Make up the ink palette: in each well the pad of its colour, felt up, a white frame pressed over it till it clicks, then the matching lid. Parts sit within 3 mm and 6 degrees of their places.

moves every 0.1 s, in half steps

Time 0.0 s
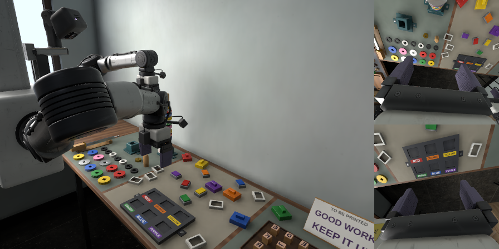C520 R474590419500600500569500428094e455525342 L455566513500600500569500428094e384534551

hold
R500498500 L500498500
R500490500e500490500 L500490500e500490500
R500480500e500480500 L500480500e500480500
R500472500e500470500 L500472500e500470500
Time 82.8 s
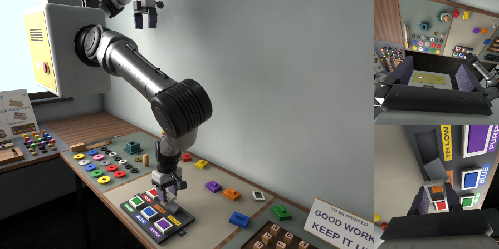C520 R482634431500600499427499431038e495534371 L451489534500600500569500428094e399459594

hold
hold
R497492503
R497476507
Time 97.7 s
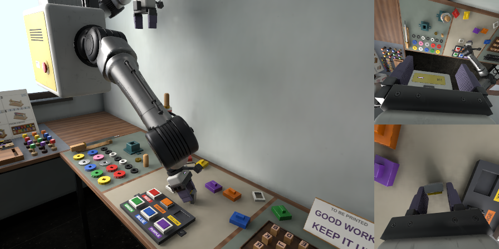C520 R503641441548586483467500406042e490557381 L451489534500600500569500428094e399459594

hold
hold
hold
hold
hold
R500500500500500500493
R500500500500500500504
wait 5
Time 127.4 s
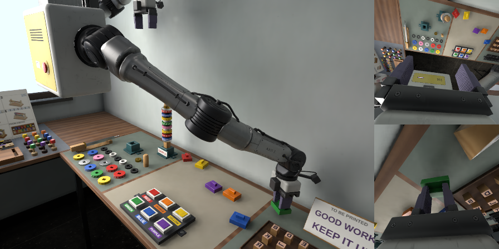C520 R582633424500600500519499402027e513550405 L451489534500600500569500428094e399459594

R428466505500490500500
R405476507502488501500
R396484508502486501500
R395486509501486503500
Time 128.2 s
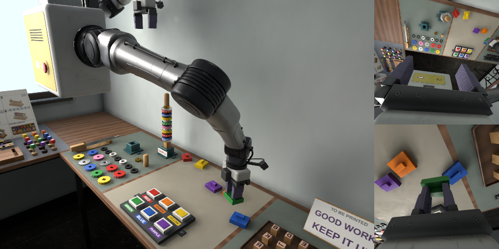C520 R541626427501600500537499407027e506525378 L451489534500600500569500428094e399459594

R395498509501488503500
R396498508502488501500
R396498508500486500500
R396500508500486500500
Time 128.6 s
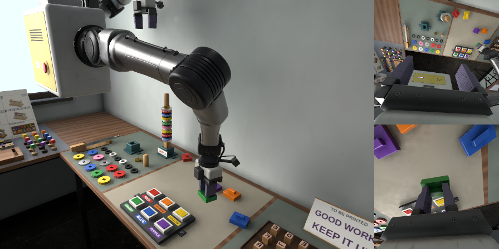C520 R515626428500600500548500412027e505519375 L451489534500600500569500428094e399459594

R396500508500486500500
R396500508499486502500
R395502509499488502500
R395504509500488500500
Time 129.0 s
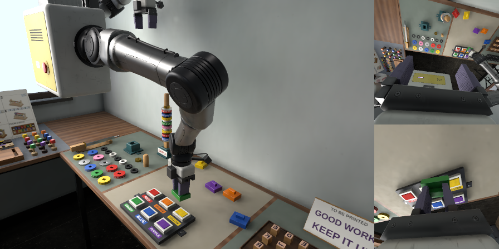C520 R491626430500600500556499417027e503521374 L451489534500600500569500428094e399459594

R396504508500486500500
R396504506500486500500
R396504508500488500500
R397506508501488503500
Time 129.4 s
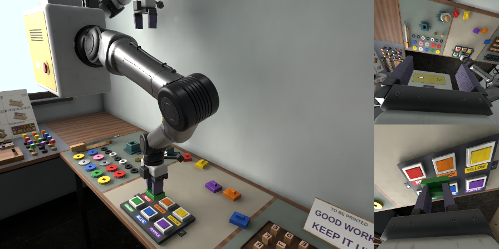C520 R468627431500600500564500423027e499530373 L451489534500600500569500428094e399459594

R405512507499488502500
R421514506500488500500
R453514503
R485514500
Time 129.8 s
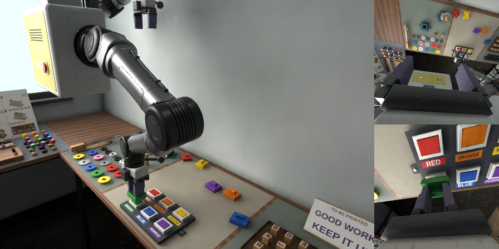C520 R454629432500600500569500428027e492542372 L451489534499600500569500428094e399459594

R501510498
hold
R500502500
hold
R502500501
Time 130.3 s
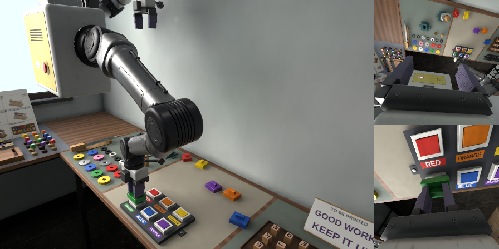C520 R454631432500600500569500428027e491543372 L451489534500600500569500428094e399459594

hold
hold
hold
R500510500
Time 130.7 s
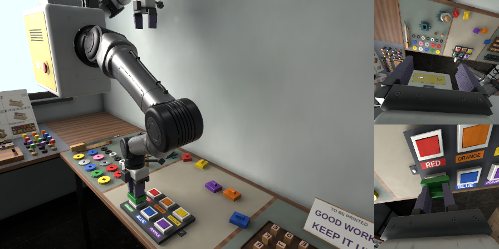C520 R455631432500600500569500427027e491543372 L451489534500600500569500428094e399459594

R500520500500498500500
R500524500
R500524500
R500520500
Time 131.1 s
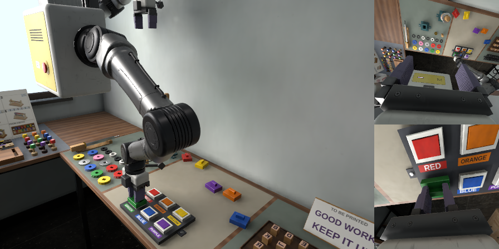C520 R455636432500600500569500428027e490546372 L451489534500600500569500428094e399459594

R500514500500500500511e501508507
hold
hold
hold
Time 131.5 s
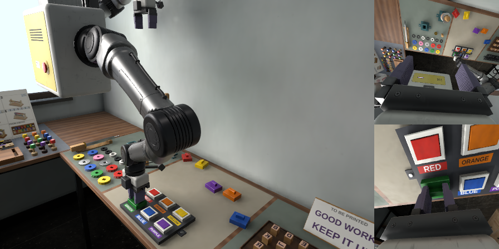C520 R455637432500600500569500428030e490547373 L451489534500600500569500428094e399459594

hold
hold
R500500500
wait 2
R500482500
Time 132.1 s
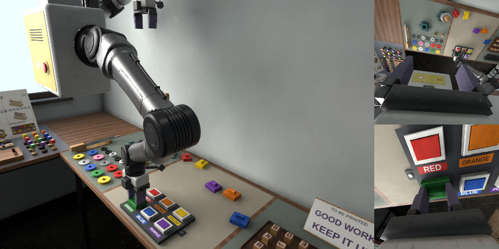C520 R455637432500600500569500428038e490547373 L451489534500600500569500428094e399459594

R504466500500500500510
R525470494500498500500
R549480489500496500500
R573488485500496500500
